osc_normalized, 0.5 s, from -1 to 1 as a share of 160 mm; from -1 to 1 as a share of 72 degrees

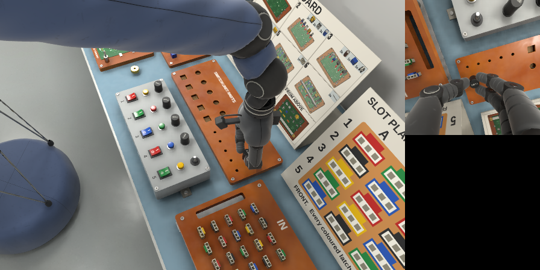R 712 -750 71, 1 1 -100, 44 90 1, 11, tips 0 -17 176, 15 16 178, -15 17 178. Base. Camera 393 -1055 779, 30 48 -83, 85 -52 1

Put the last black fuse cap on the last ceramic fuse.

[-0.090, 0.045, 0.233, -0.002, -0.005, 0.651, 1.00, 0.000, 0.012, -0.002, 0.000, -0.010, -0.003, 0.000, -0.017, -0.007, 0.000, 0.000, 0.000]
